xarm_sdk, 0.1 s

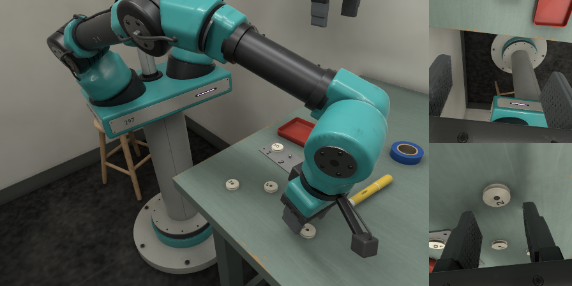R 771 -57 838, -26 1 -97, -4 -100 0, 46. L 525 279 1062, 0 0 -100, 0 -100 0, 94. Camera 999 -349 1258, -71 40 -58, 55 83 -9
right.set_servo_cartesian([770.9, -56.6, 838.0, -180.0, 15.1, -2.1])
right.set_gripper_position(414)
left.set_servo_cartesian([525.3, 279.4, 1061.9, 180.0, 0.0, 0.0])
left.set_gripper_position(850)

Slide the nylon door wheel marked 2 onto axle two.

right.set_servo_cartesian([770.0, -55.8, 827.3, -180.0, 15.6, -2.1])
